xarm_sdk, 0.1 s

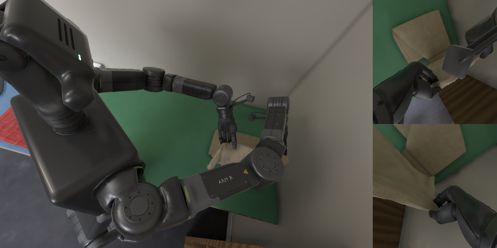R 551 -365 250, -48 -82 -33, 47 8 -88, 5, tips 17 36 124, 20 56 126, 4 56 125, -12 51 122, -28 83 109. L 435 -219 251, -47 -82 -33, -47 -8 88, 5, tips 16 -36 124, 20 -56 126, 4 -55 125, -13 -52 123, -28 -51 109. Base. Camera 32 -289 885, 41 36 -84, 77 -62 11
right.set_servo_cartesian([550.6, -365.4, 250.4, -110.3, 20.4, 142.5])
right.set_gripper_position(44)
right.move_thumb(16.6, 35.9, 124.5)
right.move_index(20.4, 56.2, 125.6)
right.move_middle(3.7, 55.6, 124.9)
right.move_ring(-12.4, 51.4, 122.0)
right.move_little(-27.8, 82.8, 109.3)
left.set_servo_cartesian([435.4, -219.2, 250.9, 110.4, -20.5, -37.5])
left.set_gripper_position(40)
left.move_thumb(15.7, -36.0, 124.5)
left.move_index(20.5, -55.8, 125.7)
left.move_middle(3.8, -55.4, 124.8)
left.move_ring(-13.4, -51.7, 122.8)
left.move_little(-27.9, -51.3, 109.4)
base.move(0.0, 0.0, 0.0)

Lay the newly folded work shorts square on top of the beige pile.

right.set_servo_cartesian([557.1, -360.8, 239.4, -111.8, 20.9, 141.9])
right.set_gripper_position(0)
right.move_thumb(16.3, 47.2, 121.0)
right.move_index(20.1, 48.7, 122.9)
right.move_middle(3.9, 53.0, 123.8)
right.move_ring(-12.1, 50.0, 121.4)
right.move_little(-27.8, 83.7, 109.3)
left.set_servo_cartesian([441.7, -214.4, 240.1, 111.9, -21.0, -38.0])
left.set_gripper_position(0)
left.move_thumb(18.4, -61.9, 113.9)
left.move_index(19.8, -40.1, 119.0)
left.move_middle(4.3, -48.3, 121.4)
left.move_ring(-12.9, -49.6, 121.7)
left.move_little(-27.8, -51.3, 109.4)
base.move(0.2, 0.0, 0.0)
